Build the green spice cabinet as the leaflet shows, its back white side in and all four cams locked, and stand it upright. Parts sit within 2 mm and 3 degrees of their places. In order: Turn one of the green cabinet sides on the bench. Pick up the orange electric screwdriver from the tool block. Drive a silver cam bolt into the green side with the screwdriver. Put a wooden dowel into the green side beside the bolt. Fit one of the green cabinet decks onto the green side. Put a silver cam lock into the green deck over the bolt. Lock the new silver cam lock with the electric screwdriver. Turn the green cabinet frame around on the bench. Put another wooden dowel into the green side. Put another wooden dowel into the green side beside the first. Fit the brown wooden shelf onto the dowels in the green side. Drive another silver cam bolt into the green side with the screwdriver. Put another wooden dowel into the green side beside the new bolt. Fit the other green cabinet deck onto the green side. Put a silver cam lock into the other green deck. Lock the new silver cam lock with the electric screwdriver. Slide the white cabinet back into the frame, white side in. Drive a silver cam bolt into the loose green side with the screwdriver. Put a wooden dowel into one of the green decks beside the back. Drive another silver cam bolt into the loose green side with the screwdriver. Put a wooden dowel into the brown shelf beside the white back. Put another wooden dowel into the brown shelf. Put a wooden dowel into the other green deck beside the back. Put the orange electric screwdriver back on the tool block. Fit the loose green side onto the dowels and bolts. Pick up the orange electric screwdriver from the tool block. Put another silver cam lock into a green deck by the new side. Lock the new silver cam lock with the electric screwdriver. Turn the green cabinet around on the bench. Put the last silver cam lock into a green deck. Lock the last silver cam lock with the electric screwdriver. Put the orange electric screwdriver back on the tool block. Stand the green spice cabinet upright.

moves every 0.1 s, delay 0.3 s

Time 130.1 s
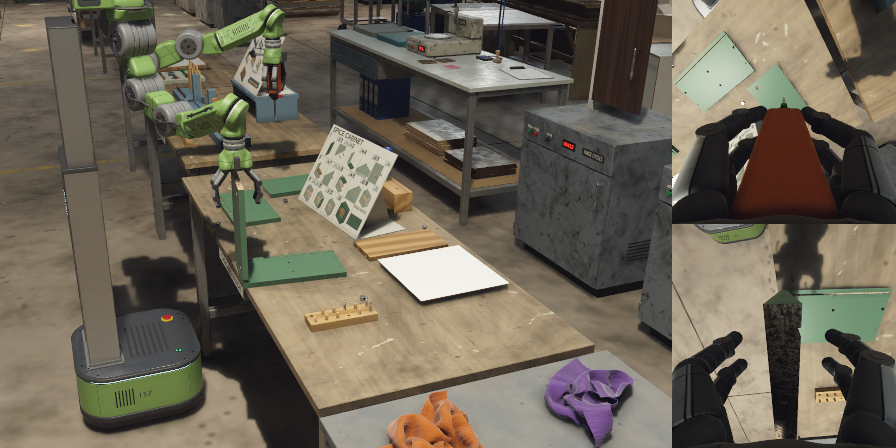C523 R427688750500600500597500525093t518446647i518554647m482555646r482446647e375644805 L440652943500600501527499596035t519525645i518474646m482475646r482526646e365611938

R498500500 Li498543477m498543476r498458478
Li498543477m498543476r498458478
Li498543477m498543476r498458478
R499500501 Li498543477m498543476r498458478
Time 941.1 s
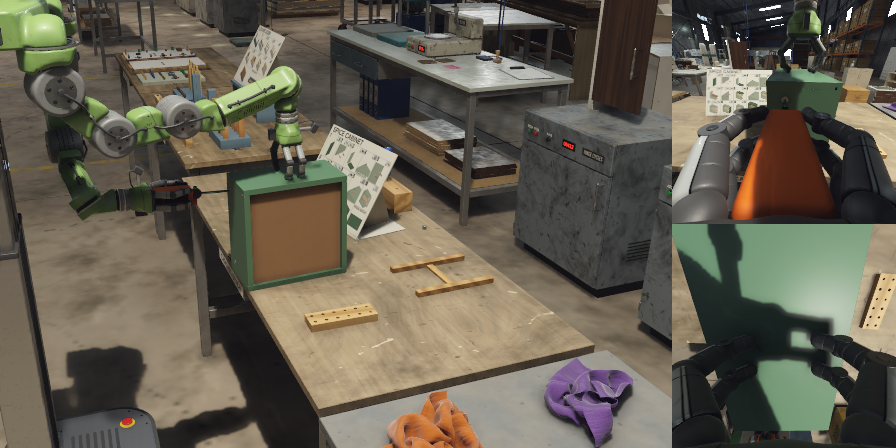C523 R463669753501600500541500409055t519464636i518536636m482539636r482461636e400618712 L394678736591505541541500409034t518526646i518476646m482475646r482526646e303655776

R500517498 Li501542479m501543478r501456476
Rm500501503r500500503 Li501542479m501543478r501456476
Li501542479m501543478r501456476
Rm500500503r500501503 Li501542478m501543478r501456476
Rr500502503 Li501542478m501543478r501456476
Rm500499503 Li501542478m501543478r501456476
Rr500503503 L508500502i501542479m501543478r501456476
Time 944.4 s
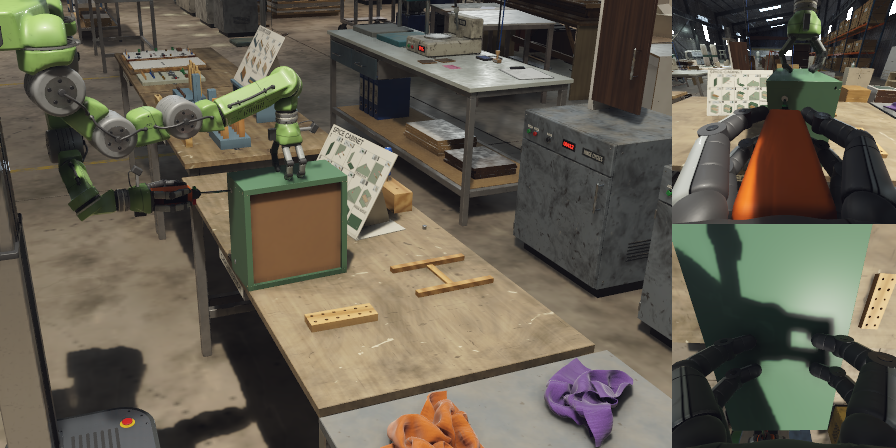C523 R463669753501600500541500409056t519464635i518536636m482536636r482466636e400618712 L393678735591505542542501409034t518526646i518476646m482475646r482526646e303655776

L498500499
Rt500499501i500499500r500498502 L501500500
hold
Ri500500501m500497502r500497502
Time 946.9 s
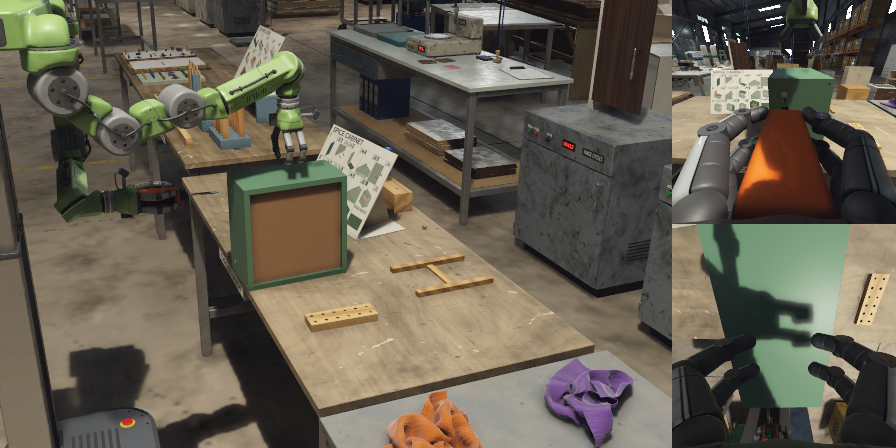C523 R464660753499600500541500409056t519464636i518536636m482535636r482464636e401611712 L386677732591505542542502409034t518526646i518476646m482475646r482526646e305655776

hold
hold
Ri500500501m500501500
Rt500490503i500509504m500510503r500491503
Rt500469505i500531506m500532506r500469506
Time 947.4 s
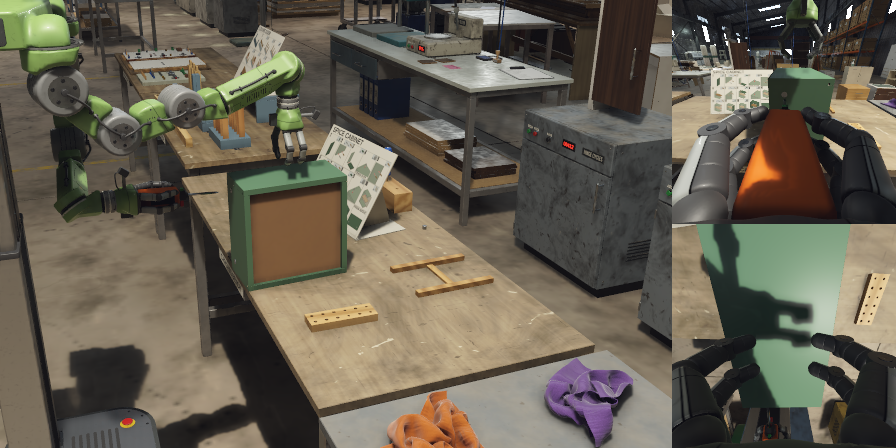C523 R464660753499600500541500409056t519464636i518536636m482535636r482464636e400611712 L386677732591505542542502409034t518526646i518476646m482475646r482526646e305655776

Rt500452500i500548501m500548501r500452501
Rt499448488i500551491m500551491r500449491
Rm500534488r500466488
Ri500521489m500521489r500479489
R499499499t500495496
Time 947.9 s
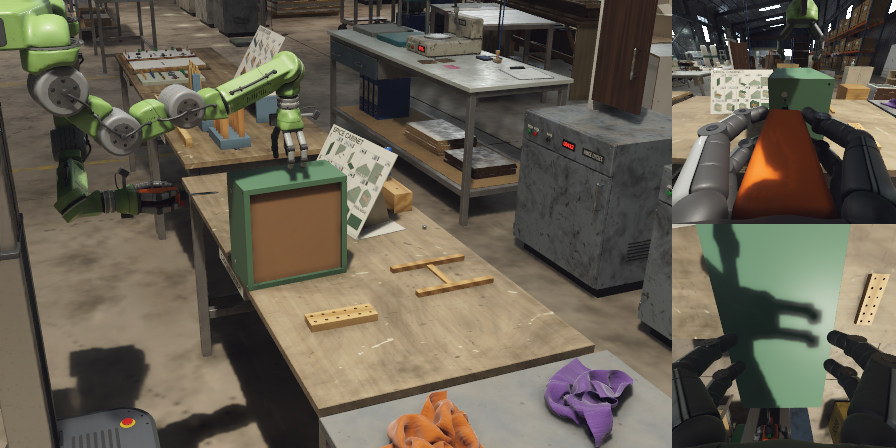C523 R464660753499600500541500409114t519434641i518564643m482564643r482436643e400611712 L386678732591505542542502409034t518526646i518476646m482475646r482526646e305655776

hold
Ri500501499 B500501500
B500508500
B500520500
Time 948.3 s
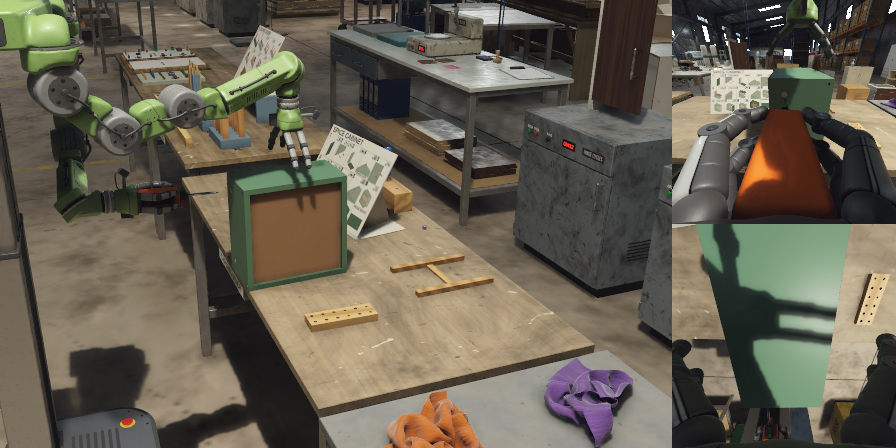C523 R464660753499600500541500409126t518400628i518602629m482602629r482398629e401611712 L386678732591505542542502409034t518526646i518476646m482475646r482526646e305655776

B500534500
B500544500
B500549500
B500549500
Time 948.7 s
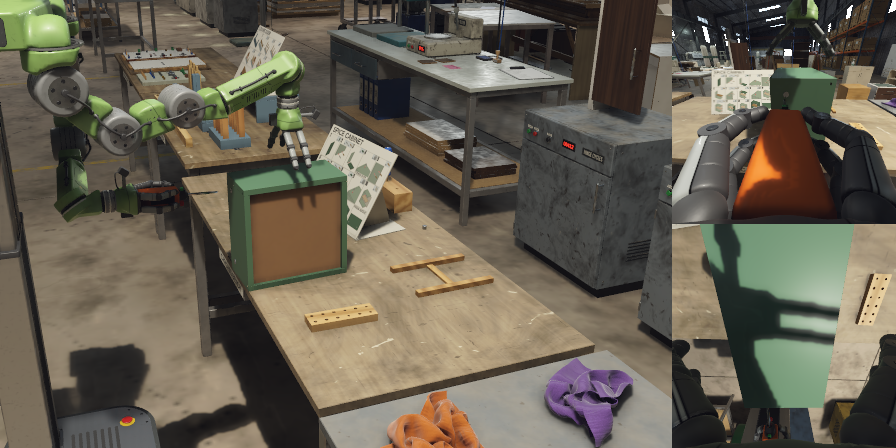C523 R463660755499600501541501409126t518399627i518602629m482603629r482397629e399611716 L385678734591505542542503409034t518526646i518476646m482475646r482526646e303655780

B500544500
B500534500
B500521500
hold
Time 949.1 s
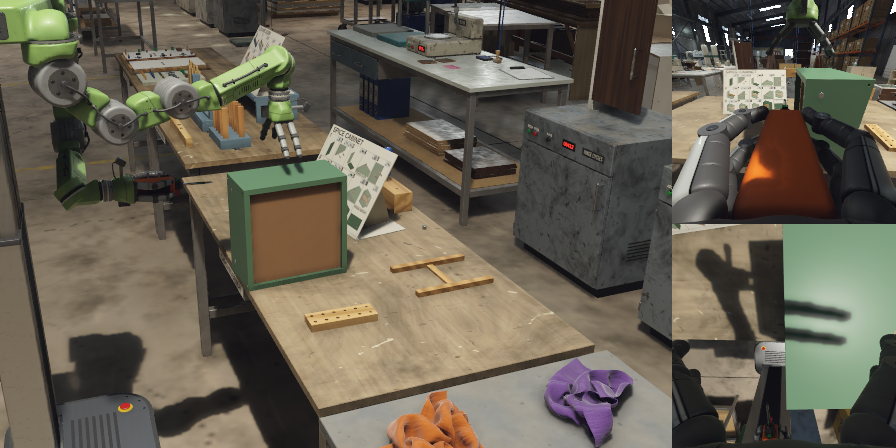C523 R455659778499600500541500409126t518399627i518602628m482603629r482397629e392611736 L377678756591505542542502409034t518526646i518476646m482475646r482526646e296655799

hold
hold
hold
hold
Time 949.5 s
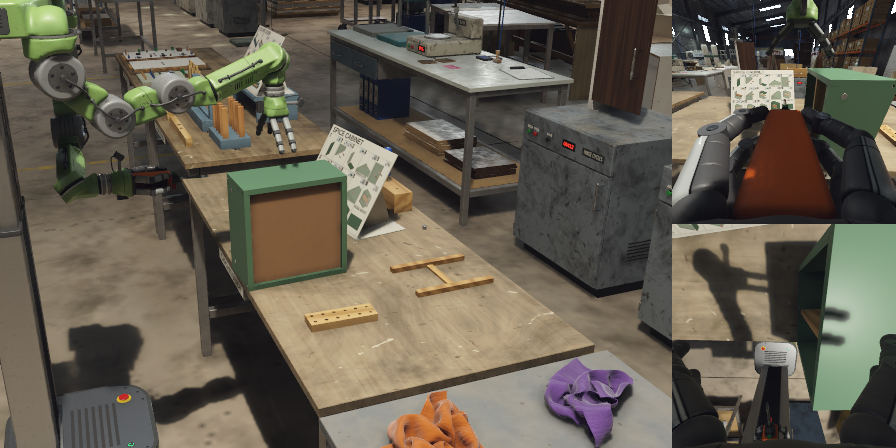C523 R452660787499600499540500409126t518399627i518602628m482603629r482397629e389612745 L374678766591505541541502409034t518526646i518476646m482475646r482526646e293655808

hold
hold
hold
hold
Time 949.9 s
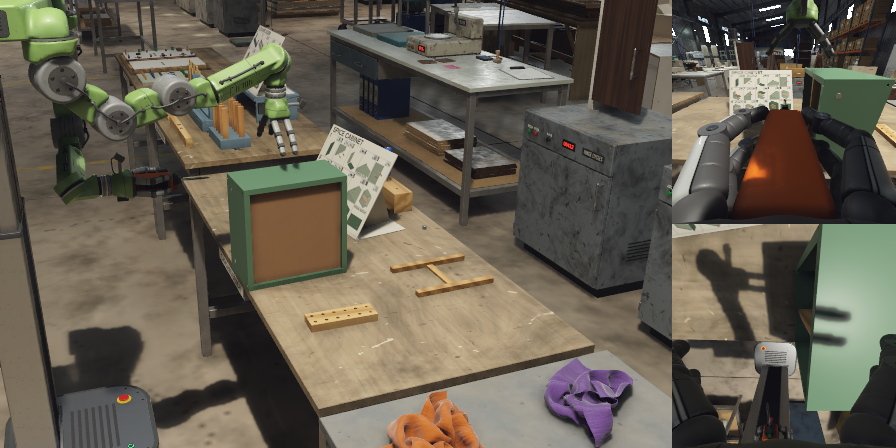C523 R453660785499600500541501409126t518399627i518602628m482603629r482397629e389611744 L375678763591505542542502409034t518526646i518476646m482475646r482526646e293655808

hold
hold
hold
hold
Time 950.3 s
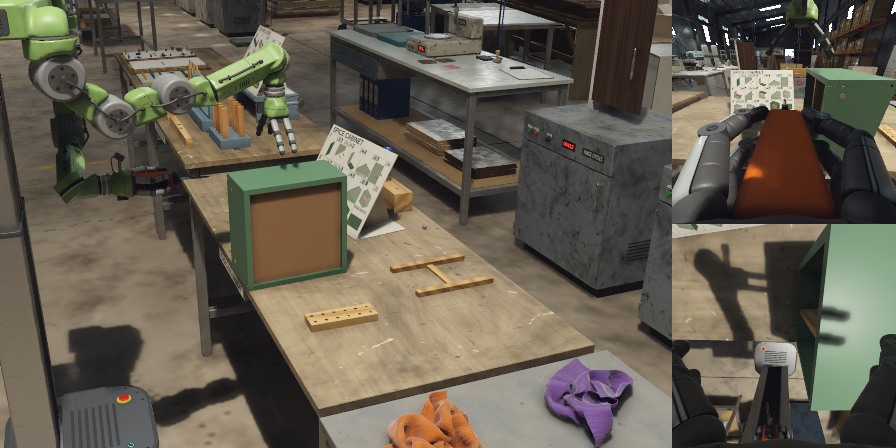C523 R452660786499600500541500409126t518399627i518602628m482603629r482397629e389611745 L374678765591505542542502409034t518526646i518476646m482475646r482526646e293655808

hold
hold
R499499498500504500500t500503502i500497502m500496502r500504502
R500499496500509500500t500502502m500497502r500503502
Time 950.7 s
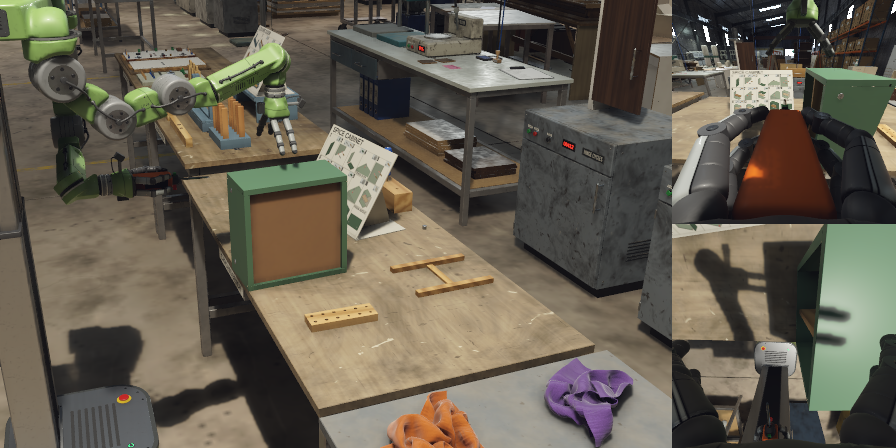C523 R453660786499600500541500409126t518399627i518602628m482603629r482397629e389611745 L374678764591505542542502409034t518526646i518476646m482475646r482526646e293655808

R501500493500516500500t500505504i500493505m500493505r500507505
R501501491500523500500t500501500i500499500m500501499r500500499
R501501491500526500500t500503502i500496503m500496502r500504503
R501500491500526500500t500499500i500501499m500500499r500499499
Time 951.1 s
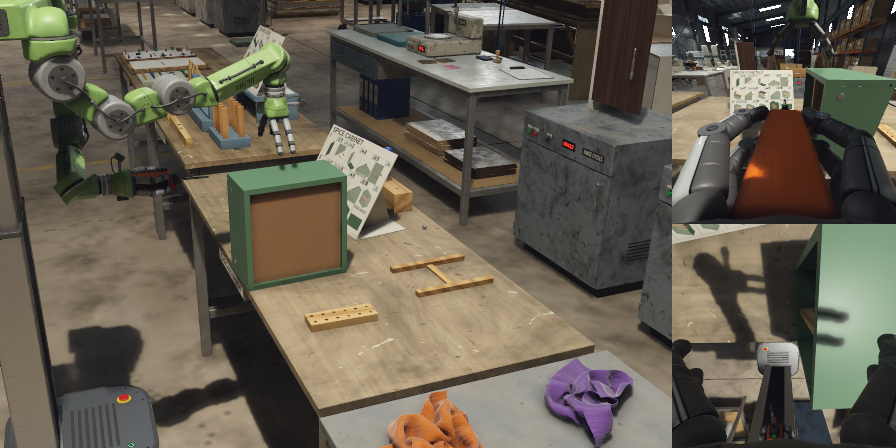C523 R453660785499600500534500406126t518401629i518600630m482600631r482400631e389612745 L374678764591505542542502409034t518526646i518476646m482475646r482526646e293655808

R501500490500526500500
R502500490500526500500
R502500490500526500500
R502500491499526500500
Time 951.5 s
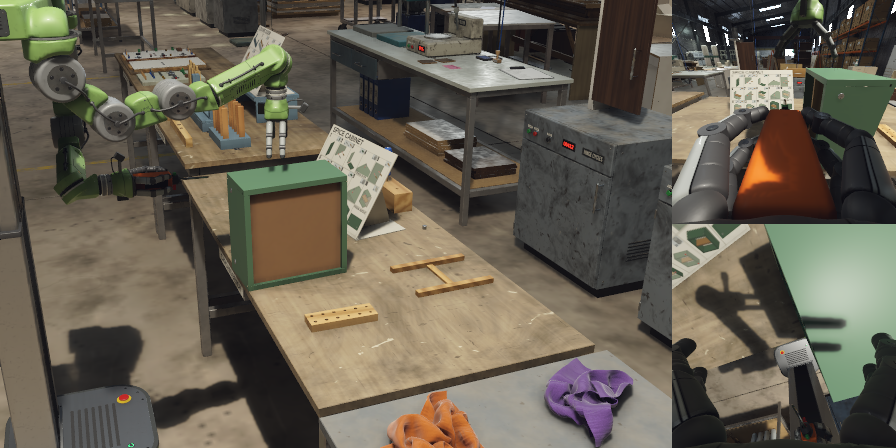C523 R454660782499600500498500400126t518404631i518597632m482596632r482403632e390615743 L374678764591505542542502409034t518526646i518476646m482475646r482526646e293655808

R501501491499525500500
R501500491500525500500
R501500491500525500500
R502500490500525500500
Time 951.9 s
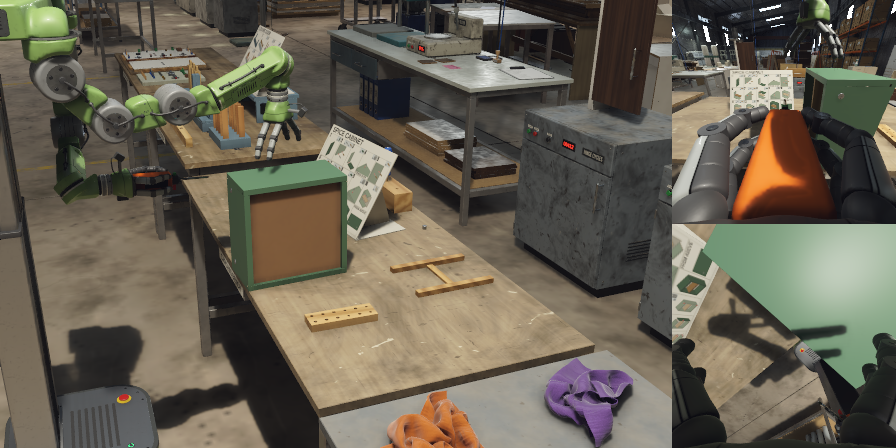C523 R455661778499600500458500409126t518402630i518598632m482596632r482402632e391617741 L374678764591505542542502409034t518526646i518476646m482475646r482526646e293655808

R501501491500525500500
R501501491500525500500e502502496
R501500491500525500500e502501496
R501500491500524500500e502500496
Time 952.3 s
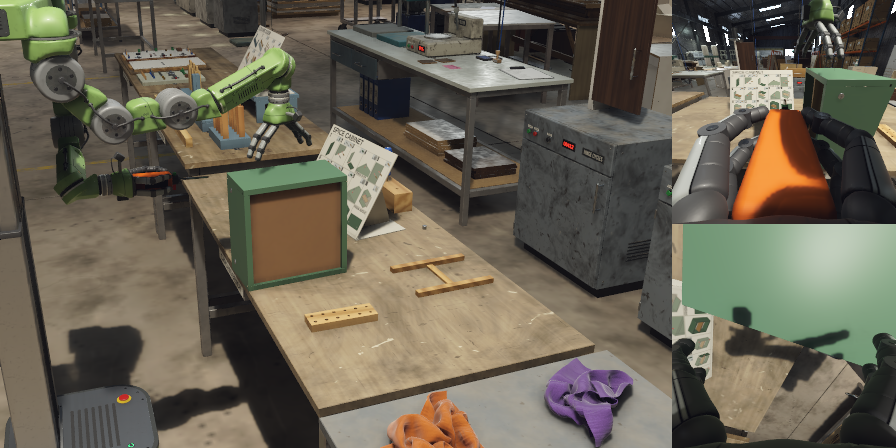C523 R457661774499600500427500432126t518402630i518598632m482596632r482402632e391620739 L374678764591505542542502409034t518526646i518476646m482475646r482526646e293655808

R501500491500524500500e501499496 Le500500500
R502499491499524500500e502500497
R501501491499524500500e503501497
R501500492500524500500e502500496
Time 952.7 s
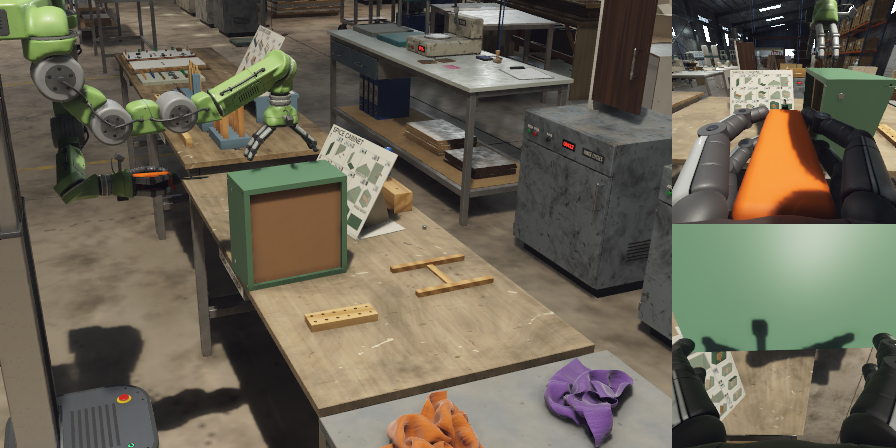C523 R458662770499600501407500464126t518402630i518598632m482596632r482402632e392621737 L374678764591505542542502409034t518526646i518476646m482475646r482526646e293654808

R501500492500524500500e503501496
R501501491500523500500e503501496
R501500492500523500500e502500496
R501499492500523500500e502501497
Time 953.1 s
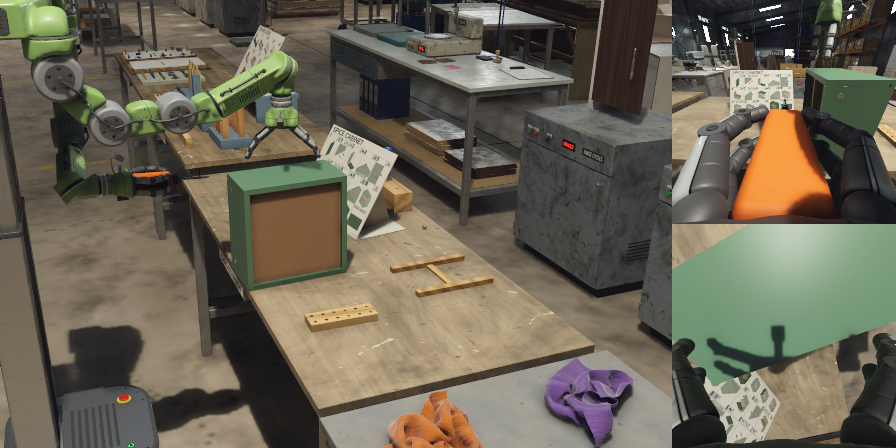C523 R459662767500600500400500501126t518402630i518598632m482596632r482402632e392621735 L374677764591505542542502409034t518526646i518476646m482475646r482526646e293655808

R501500492500523500500e503502496
R501500492500523500500e502499496
R501500492500523500500e502500497
R501500492500522500500e502502497
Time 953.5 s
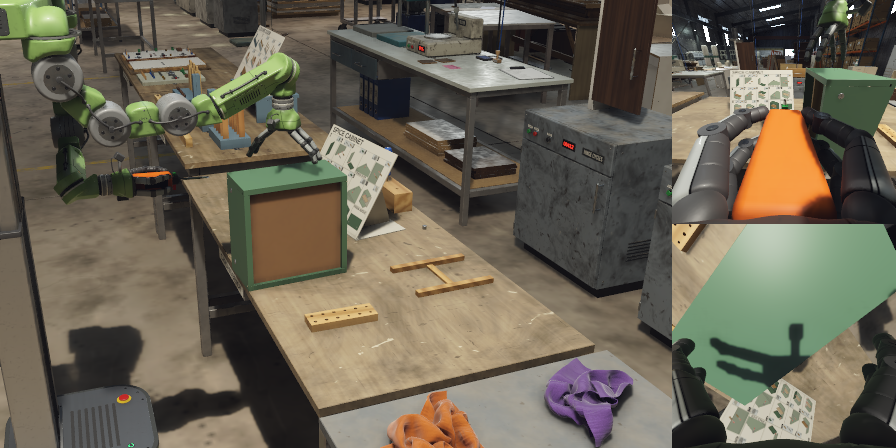C523 R460662763499600500407499536126t518402630i518598632m482596632r482402632e392622733 L374678764591505542542502409034t518526646i518476646m482475646r482526646e293655808

R501501492499522500500e502500497
R501499492499523500500e502499497
R501500492500522500500e501502496
R501501493500520500500e502501496
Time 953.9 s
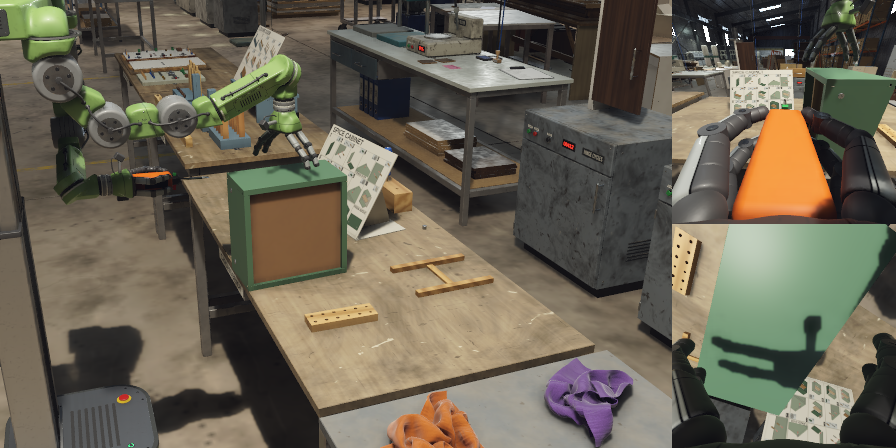C523 R461663760499600500425499566126t518402630i518598632m482596632r482402632e393623732 L374678764591505542542502409034t518526646i518476646m482475646r482526646e293655808

R500499495500515500500e501499498
R499499496500510499500e500497498 Le500500500
hold
R499499499500501500500
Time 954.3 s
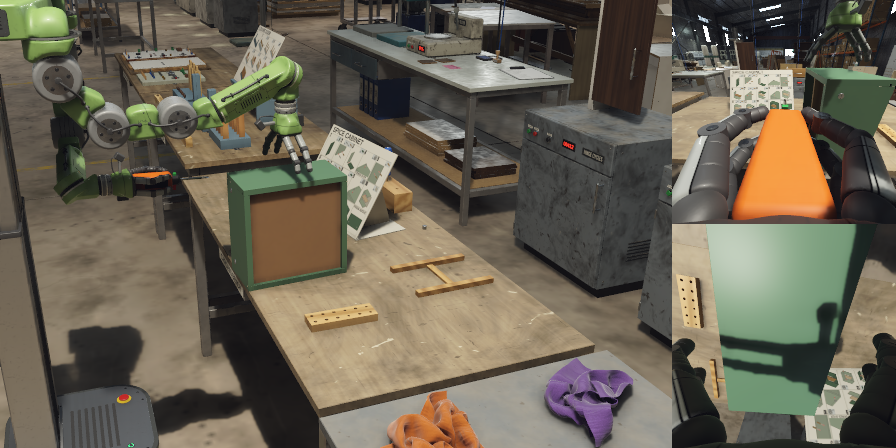C523 R462664756499600500451500587126t518402630i518598632m482596632r482402632e393623730 L374678764591505542542502409034t518526646i518476646m482475646r482526646e293655808

hold
hold
hold
R498499500
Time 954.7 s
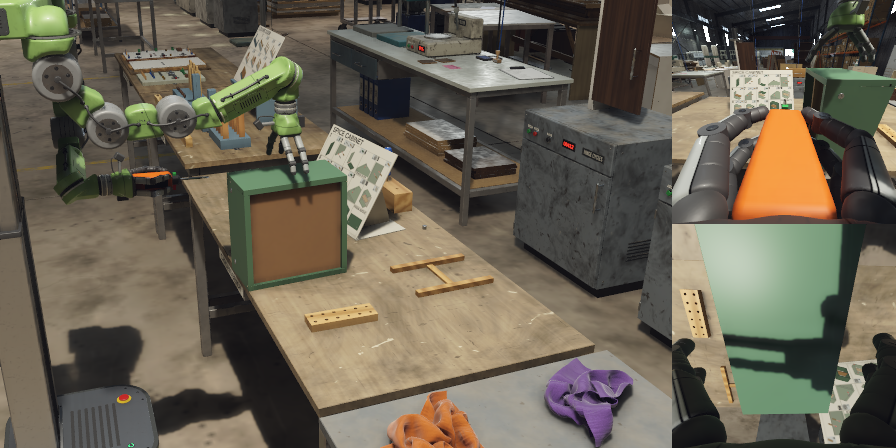C523 R462664755500600500459500591126t518402630i518598632m482596632r482402632e393622730 L374678764591505542542502409034t518526646i518476646m482475646r482526646e293655808

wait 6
R499499501
hold
hold
hold
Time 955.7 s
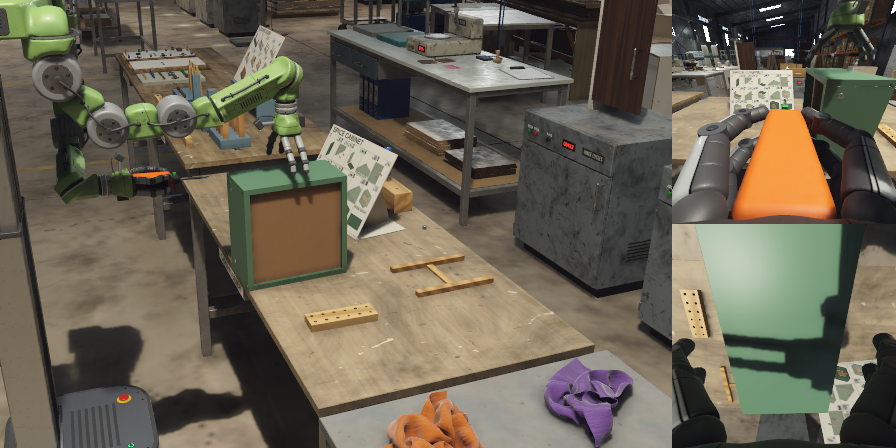C523 R462663755500600500459500591126t518402630i518598632m482596632r482402632e393622730 L374678764591505542542502409034t518526646i518476646m482475646r482526646e293655808

R496505499
R495511498
R496516498
R497518499
R498515500
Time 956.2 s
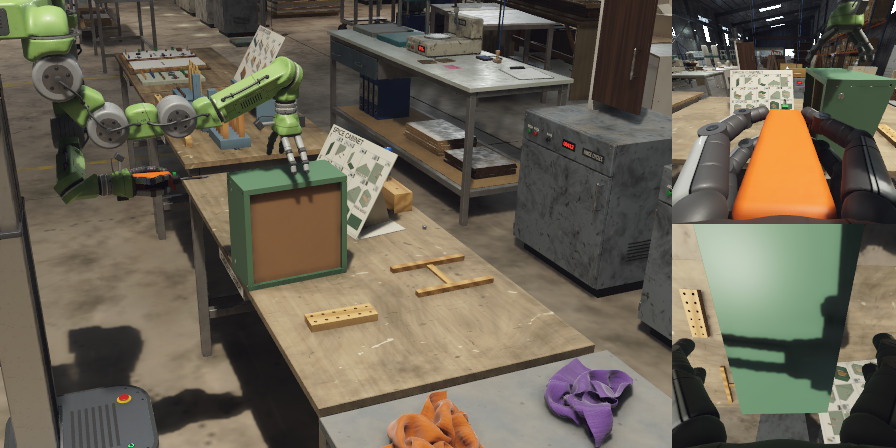C523 R462664756500600500459500591126t518402630i518598632m482596632r482402632e393623730 L374678764591505542542502409034t518526646i518476646m482475646r482526646e293655808

R499511500
R499506500500501499500
hold
hold
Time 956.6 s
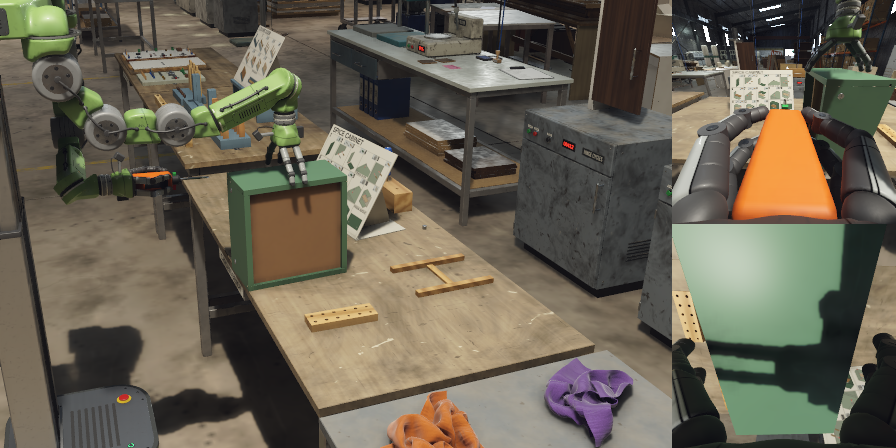C523 R461672755500600500459500591126t518402630i518598632m482596632r482402632e391628729 L374678764591505542542502409034t518526646i518476646m482475646r482526646e293655808

Rt500505504i500497502m500497502r500503502
Rt500510508i500491506m500491506r500509506
Rt500513510i500487508m500488508r500512508
Rt500513509i500489507m500489507r500511507
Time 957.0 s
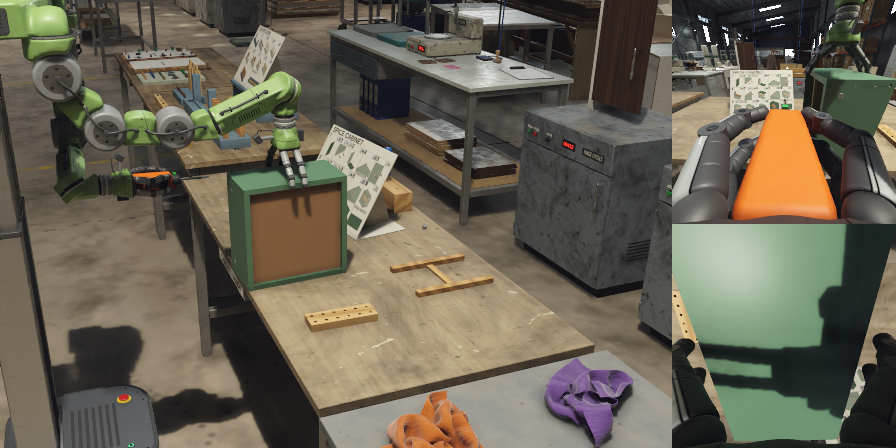C523 R462673755500600500460500592126t518402630i518598632m482596632r482402632e391630729 L374678764591505542542502409034t518526646i518476646m482475646r482526646e293655808

Rt500499499r500497497
Rt500506503i500492504m500490505r500510505
R498500500t500519508i500472510m500471511r500530512
Rt500534512i500454511m500453511r500552514
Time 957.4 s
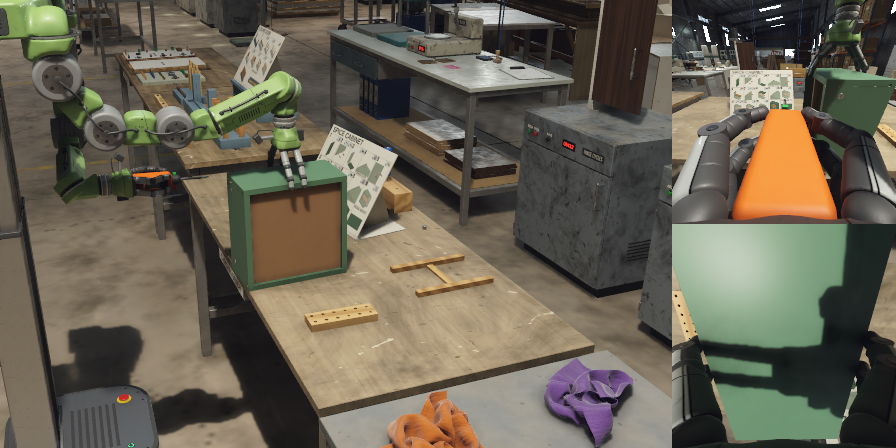C523 R462673755501600500460500592126t518412638i518588638m482588638r482410637e391629729 L374678764591505542542502409034t518526646i518476646m482475646r482526646e293655808

Rt500537511i500448510m500446510r500557512
hold
hold
hold
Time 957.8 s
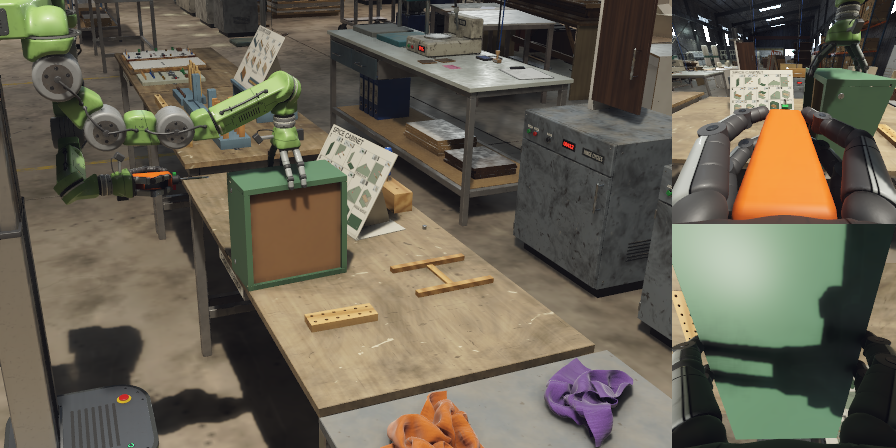C523 R462673755501600500460500592126t518413638i518585639m482585639r482412638e391629729 L374678764591505542542502409034t518526646i518476646m482475646r482526646e293655808

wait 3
R498501502500496501500
R497501504500492501500
R496502508500486501500
R495502511501481501500
R495502513501478501500
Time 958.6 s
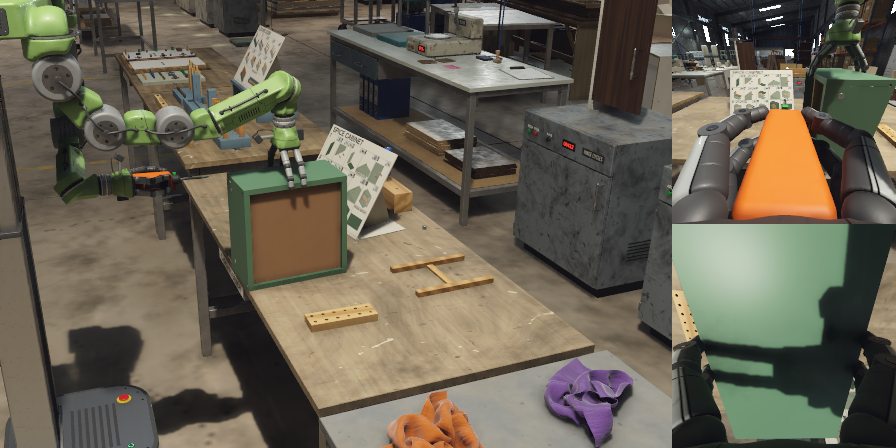C523 R462673755500600499459501591126t519413638i518585639m482584640r482413638e391629729 L374678764591505542542502409034t518526646i518476646m482475646r482526646e293655808

R495502512500477500500
R495502512500477501500
R495502512500477501500
R495502512500477501500
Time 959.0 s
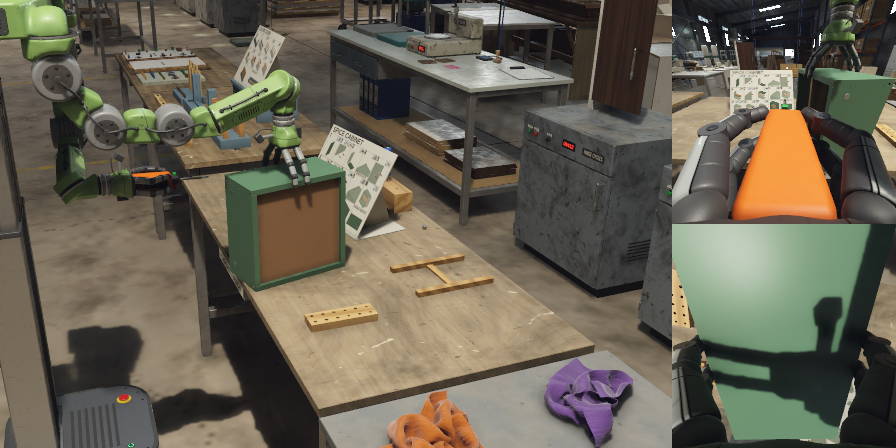C523 R460673759500600500442500581126t519413638i518584639m482584640r482413638e391628731 L374678764591505542542502409034t518526646i518476646m482475646r482526646e293655808

R495502512501477501500
R495502512501476500500
R494502513500476501500t499537511i500450510m500448510
R494502513500477501500
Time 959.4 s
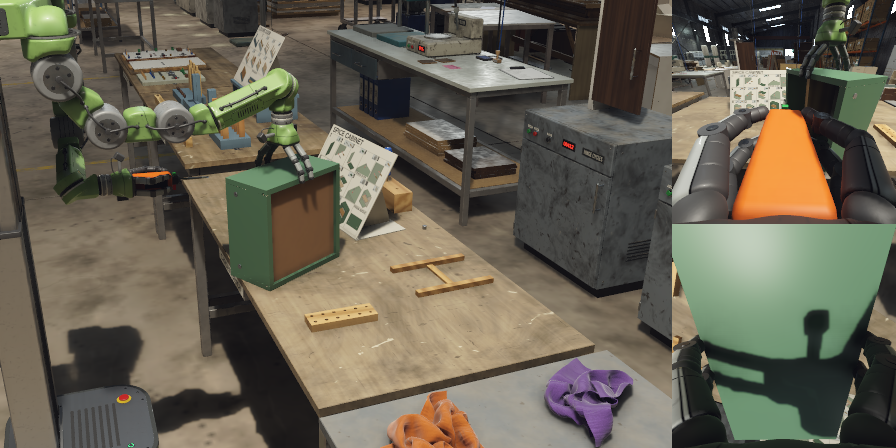C523 R459673764500600499421500562126t519413638i518585639m482585639r482413638e390626733 L374678764591505542542502409034t518526646i518476646m482475646r482526646e293655808

R494502512500477501500
R494502512500477501500
R494502513500476501500
R494502513500476501500
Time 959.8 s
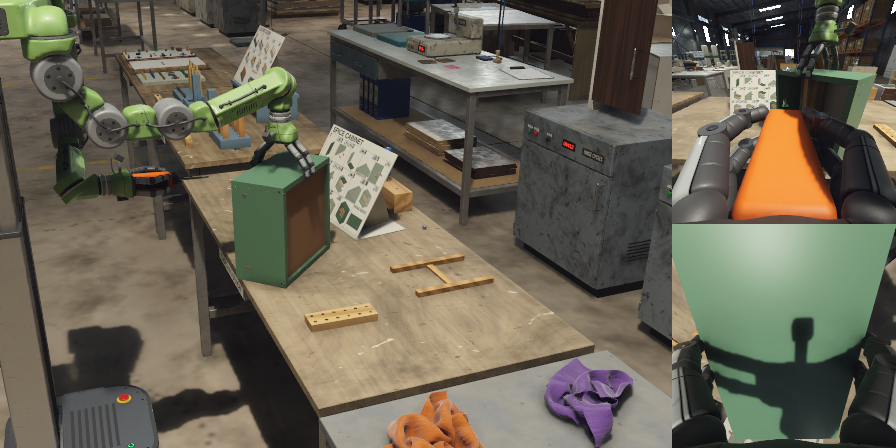C523 R458673769500600500407500537126t519413638i518585639m482585639r482413638e389625736 L374678764591505542542502409034t518526646i518476646m482475646r482526646e293655808

R494502513500477501500
R494502512500477501500
R494502512500477501500 Lt500469486i500541479
R494502512500477500500
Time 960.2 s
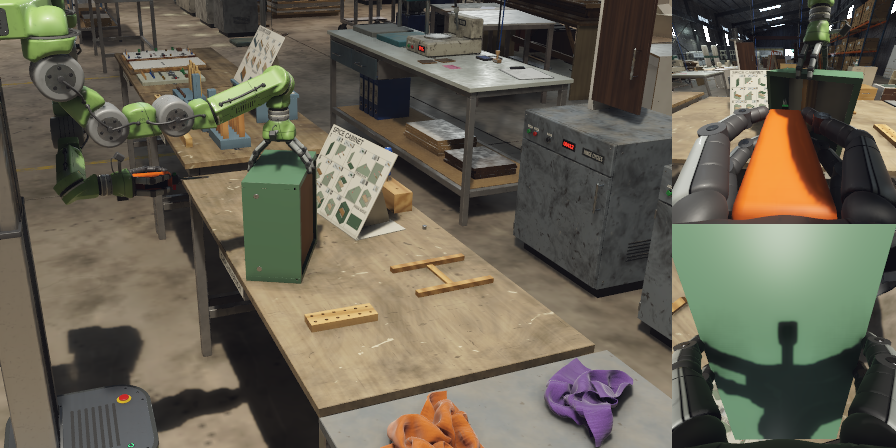C523 R456673774500600500400500509126t519413638i518585639m482585639r482413638e389624738 L374678764591505542542502409034t518526646i518476646m482475646r482526646e293655808

R494502513500476500500
R494502513499476501500
R494502512499477500500
R494502512500477500500i501451510m501449510r501556511
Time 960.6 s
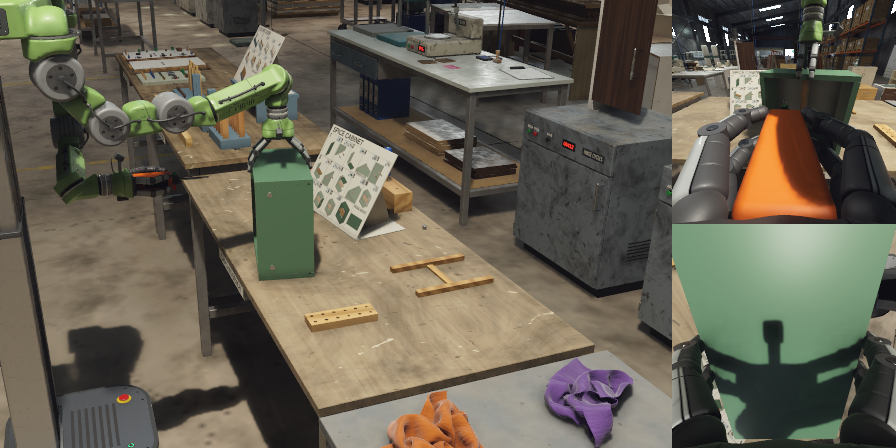C523 R455673779501600500402501481126t519413638i518585639m482585639r482413638e388622740 L374678764591505542542502409034t519526646i518476646m482475646r482526646e293655808

R493502512500477501500
R493502512499477500500
R494502511499478500500
R495502509500481501500
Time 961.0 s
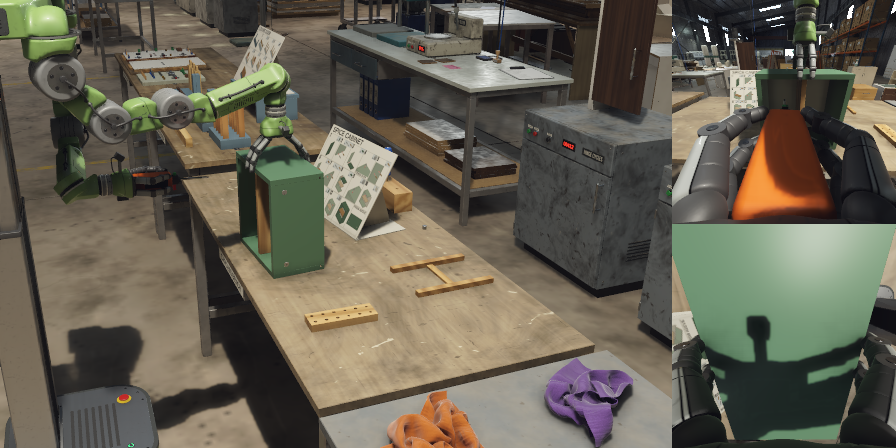C523 R453673784500600500411500454126t519413638i518585639m482585639r482413638e388620743 L374678764591505542542502409034t519526646i518476646m482475646r482526646e293655808

R495502507500486501500
R496502504499491500500
R497502501499494500500
R497502500
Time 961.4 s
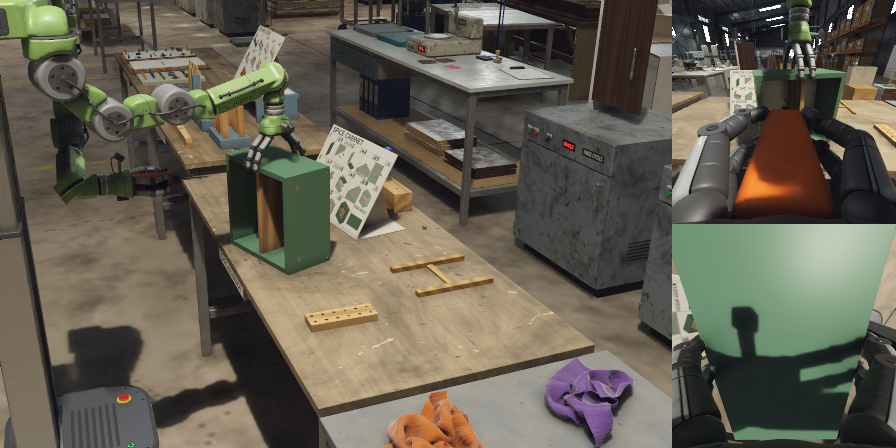C523 R452673788500600500426500433126t519413638i518585639m482585639r482413638e388618745 L374678764591505542542502409034t519526646i518476646m482475646r482526646e293655808

hold
R499499500500500500500
hold
hold
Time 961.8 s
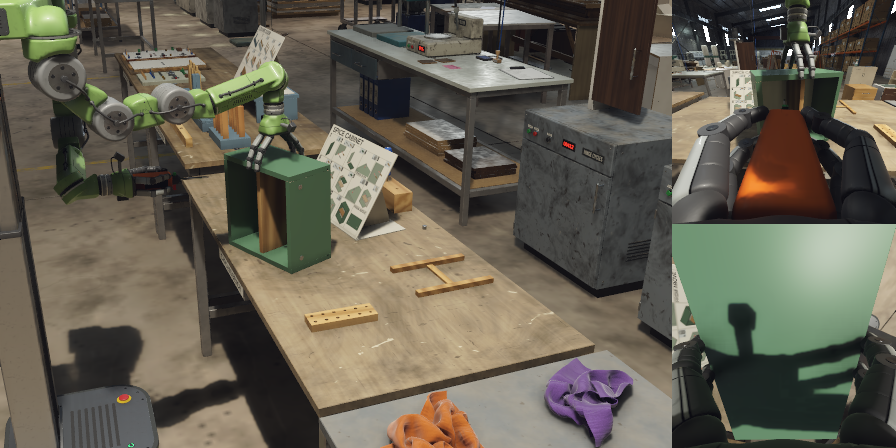C523 R452673789500600500429500430126t519413638i518585639m482585639r482413638e388618746 L374678764591505542542502409034t519526646i518476646m482475646r482526646e293655808

R498499500
Rt499532510i501459511m501456511r501547512
Rt500513506i500483507m500482507r500519508
Rt500499500i500501500m500501500r500499500
Rt500499499i500501499m500501499r500499499
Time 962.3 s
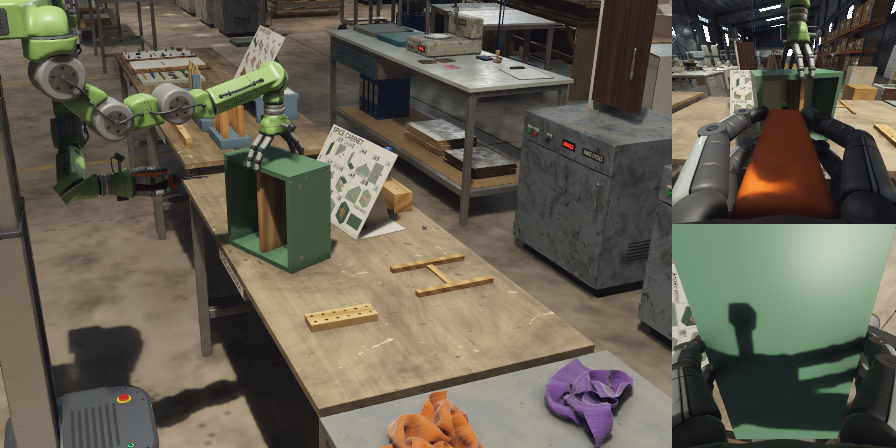C523 R452673789500600500429500430126t518413639i518585639m482585639r482413638e388618746 L374678764591505542542502409034t519526646i518476646m482475646r482526646e293655808

Rt500499499i500501499m500501499r500499499
Rt500499499i500501499m500501499r500499499
Rt500496497i500504498m500504498r500496498
Rt500489490i500513492m500512492r500488492
Rt500492493i500512493m500511494r500489494
Ri500506496m500506496r500495496
Ri500499500r500501501
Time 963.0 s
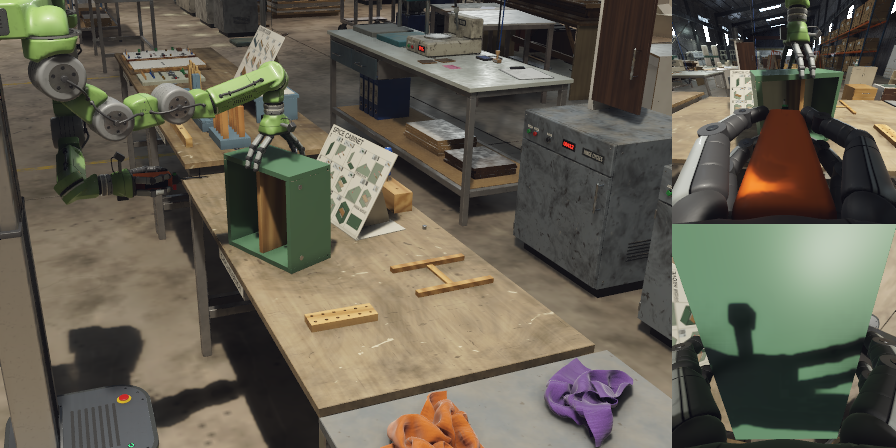C523 R452673789500600500429500430126t518409635i518590636m482590636r482408635e388618746 L374678764591505542542502409034t519526646i518476646m482475646r482526646e293655808

R498497499500498500500t500501501i500498501
R497493499500496500500m500499500
R497484500
R498476500
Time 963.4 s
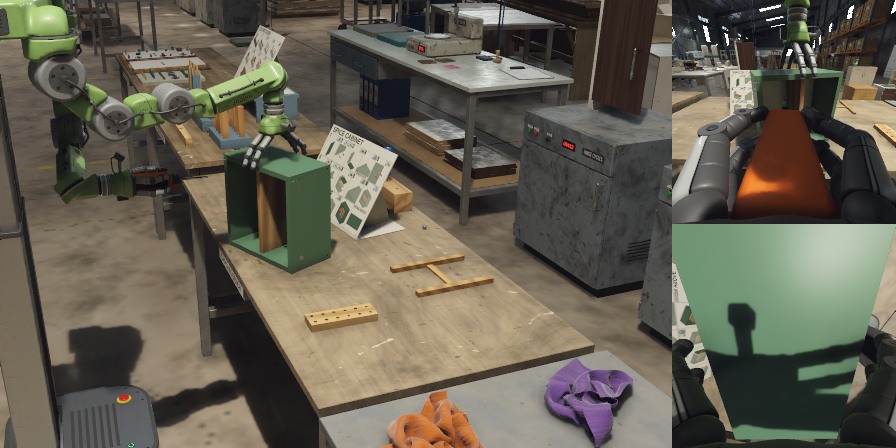C523 R452673789500600500429500429126t518402629i518598632m482598631r482401631e388618746 L374678764591505542542502409034t519526646i518476646m482475646r482526646e293655808

R499477499
R499484499m500502499
R498492499
hold
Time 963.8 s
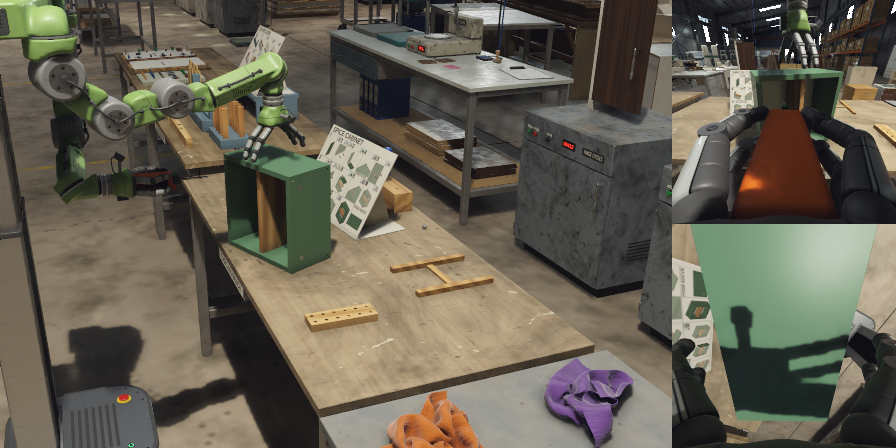C523 R451665789500600500431500427126t518403630i518597632m482596633r482402631e388614746 L374678764591505542542502409034t519526646i518476646m482475646r482526646e293655808

R499499499
hold
hold
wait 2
R499500498
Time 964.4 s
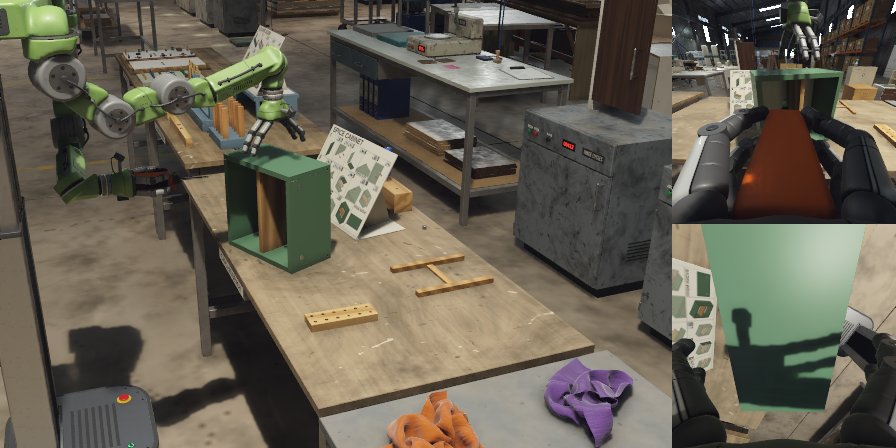C523 R451662789500600500431500427126t518403630i518597632m482598631r482402632e388612746 L374678764591505542542502409034t519526646i518476646m482475646r482526646e293655808

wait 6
Rt500501501i500499501m500499501r500502501
Rt500506506i500494505m500493505r500507505
Rt500514511i500485510m500485510r500515510
Rt500520514i500480513m500479513r500520513
Rt500517511i500482511m500482511r500518511
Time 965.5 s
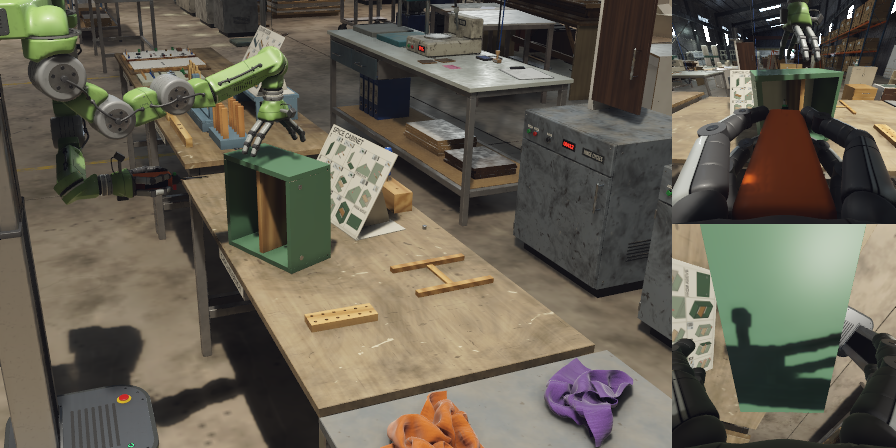C523 R451663789500600500431500427126t518403630i518597632m482598632r482402632e388612746 L374678764591505542542502409034t519526646i518476646m482475646r482526646e293655808

Ri500489506
hold
hold
Rr500501500
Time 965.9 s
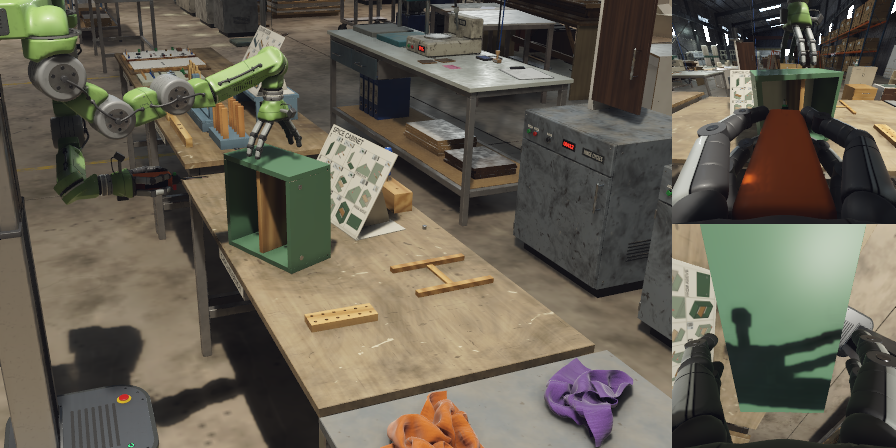C523 R451663789500600500431500427126t518422644i518580644m482579644r482420644e388612746 L374678764591505542542502409034t519526646i518476646m482475646r482526646e293655808

R498496499t500506500i500494500m500494500r500506500 L501497501499500500500
R498491499t500511500i500488500m500489500r500511500 L504492505497499500500
R498483499t500511500i500488500m500489500r500511500 L510485512494499499500
R498474500t500509499i500489499m500490499r500510499e504487503 L517476519491498498500
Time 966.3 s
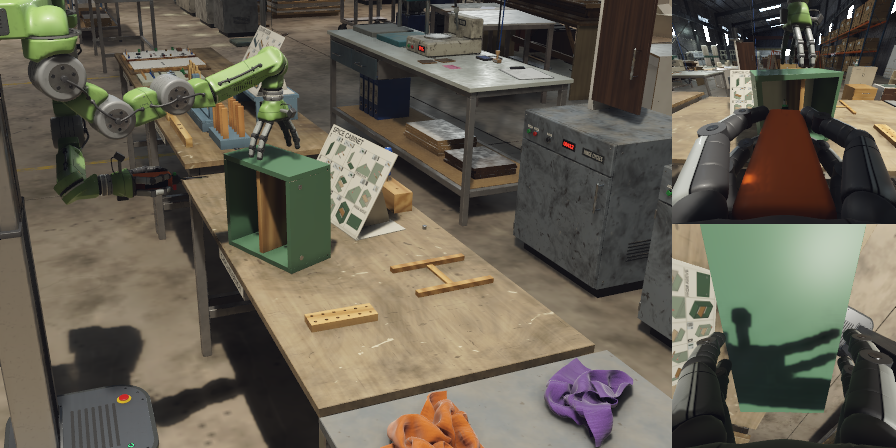C523 R451662789500600500431500427126t518426647i518574646m482574647r482426647e388612746 L374677764591505542542502409034t519526646i518476646m482475646r482526646e293655808

R499473500t500506500i500489500m500490500r500510500e504486503 L522469524489497498500e488496508
R499480500t500505500i500488500m500489500r500511500e503487502 L526464527487497497500
R498489499t500505500i500487500m500488500r500511500 L528463529486497497500
R499494498t500507500i500488500m500489500r500511500 L528463530485497497500
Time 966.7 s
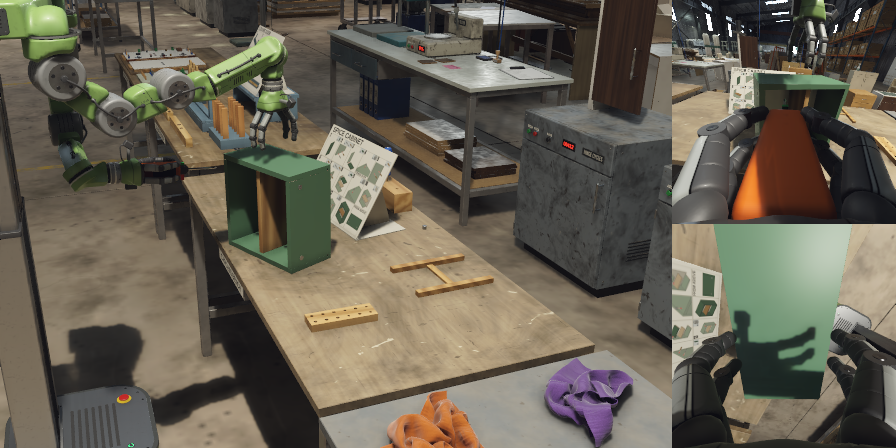C523 R451654789500600500431500427103t518440647i518559646m482560647r482440647e388608746 L381670771590508543544492410034t519526646i518476646m482475646r482526646e291653811

Rt500508500i500488500m500489500r500511500 L528462530485497497500
Rt500508500i500488500m500488500r500511500 L528462530486496497500
Rt500508500i500488500m500488500r500512500 L529462529486496497500
Rt500509500i500488500m500488500r500512500 L529463530485497497500
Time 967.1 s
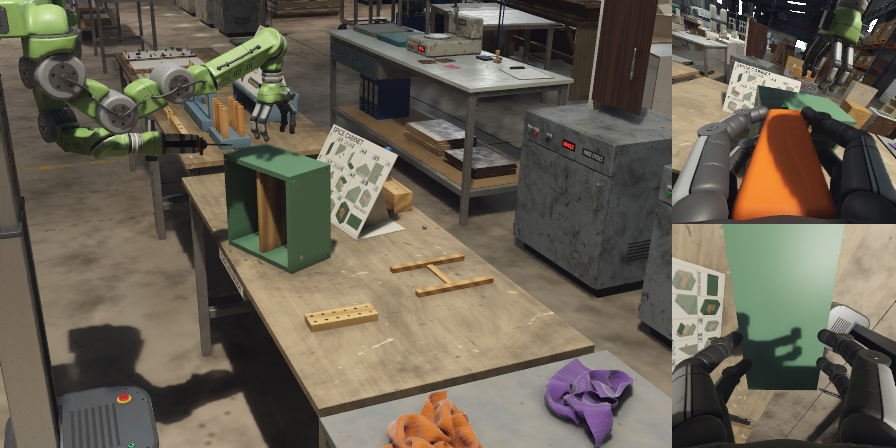C523 R451650789500600500431500427081t518447647i518544646m482546647r482453647e389604747 L394655784588515545547471417034t519526646i518476646m482475646r482526646e285651812

Rt500509500i500488500m500488500r500512500 L529463531485497496500
Rt500510500i500489500m500487500r500512500 L529463531485497496500
Rt500512500i500495500m500494500r500506500 L530464531484497497500
Rt500512500i500496500m500494500r500506500 L530464531484496497500
